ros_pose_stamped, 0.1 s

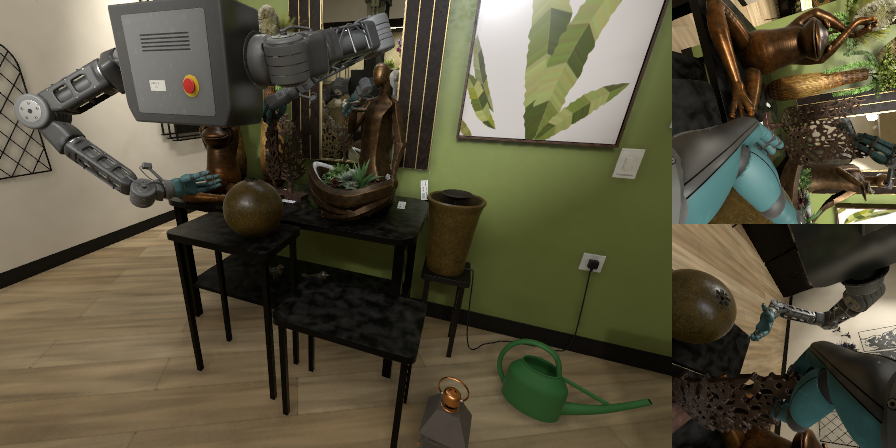R 423 56 1071, 25 52 -82, -91 42 0, 3, tips 16 34 124, 22 54 125, 3 52 125, -12 46 121. L 157 140 903, 53 -80 28, -83 -42 38, 96, tips 15 12 123, 21 -106 124, 4 -106 125, -13 -107 122. Base. Camera -712 -669 1168, 87 33 -37, 37 -93 2
right_pose: {position: {x: 0.4234, y: 0.0557, z: 1.0709}, orientation: {x: -0.512, y: 0.803, z: 0.162, w: 0.257}}
right_gripper: {position: 0.0034}
right_thumb: {thumb_x: 0.0159, thumb_y: 0.0345, thumb_z: 0.1238}
right_index: {index_x: 0.0217, index_y: 0.0536, index_z: 0.1253}
right_middle: {middle_x: 0.0033, middle_y: 0.0523, middle_z: 0.1253}
right_ring: {ring_x: -0.0119, ring_y: 0.0465, ring_z: 0.1214}
left_pose: {position: {x: 0.1571, y: 0.1404, z: 0.9025}, orientation: {x: 0.574, y: -0.169, z: 0.615, w: 0.513}}
left_gripper: {position: 0.0960}
left_thumb: {thumb_x: 0.0151, thumb_y: 0.0120, thumb_z: 0.1231}
left_index: {index_x: 0.0211, index_y: -0.1057, index_z: 0.1242}
left_middle: {middle_x: 0.0040, middle_y: -0.1062, middle_z: 0.1253}
left_ring: {ring_x: -0.0125, ring_y: -0.1069, ring_z: 0.1215}
base: {forward: 0.0000, left: 0.0000, turn_left: 0.000}

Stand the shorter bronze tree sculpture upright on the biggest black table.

right_pose: {position: {x: 0.4240, y: 0.0548, z: 1.0419}, orientation: {x: -0.513, y: 0.803, z: 0.161, w: 0.258}}
right_gripper: {position: 0.0000}
right_thumb: {thumb_x: 0.0121, thumb_y: 0.0729, thumb_z: 0.1027}
right_index: {index_x: 0.0181, index_y: 0.0251, index_z: 0.1085}
right_middle: {middle_x: 0.0055, middle_y: 0.0355, middle_z: 0.1146}
right_ring: {ring_x: -0.0115, ring_y: 0.0448, ring_z: 0.1207}
left_pose: {position: {x: 0.1576, y: 0.1403, z: 0.9028}, orientation: {x: 0.574, y: -0.170, z: 0.615, w: 0.513}}
